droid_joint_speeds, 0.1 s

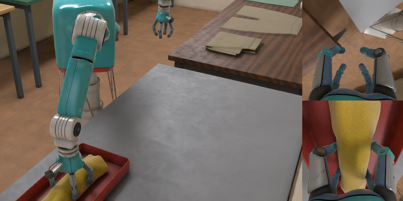R joints 28 115 -134 79 23 39 -36, -78 -758 36, 0 0 -100, -12 99 0, 81, tips 0 -49 123, 47 0 123, 0 45 123, -50 0 123. L joints 77 58 -70 112 -89 88 -51, 419 208 145, -2 0 -100, -51 -86 1, 52, tips 0 32 123, 33 0 123, 0 -33 123, -32 0 123. Torso joints 434. Base. Camera -24 -1663 849, 18 85 -50, 98 -19 2

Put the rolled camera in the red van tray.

[0.00, -0.02, 0.00, 0.02, 0.03, -0.04, -0.02, 0.48, 0.000, -0.023, 0.010, 0.025, 0.000, 0.015, 0.000, 0.032, 0.016, -0.017, 0.000, 0.001, 0.00, 0.00, 0.00, 0.00, 0.00, 0.00, 0.00, 0.59, 0.000, 0.000, 0.000, 0.000, 0.000, 0.000, 0.000, 0.000, 0.000, 0.000, 0.000, 0.000, 0.000, 0.000, 0.000, 0.00]
